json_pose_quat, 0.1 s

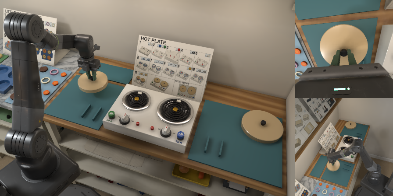R 544 169 118, 0 1 -100, 30 -95 0, 23. Base. Camera -97 -736 1019, 55 44 -71, 62 -78 -1
{"arm": {"position": [0.544, 0.169, 0.118], "rotation": [0.003, -0.989, -0.150, -0.001], "gripper": 0.023}, "base": [0.000, 0.000, 0.000]}

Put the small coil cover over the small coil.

{"arm": {"position": [0.553, 0.118, 0.129], "rotation": [0.000, -0.989, -0.150, 0.000], "gripper": 0.000}}
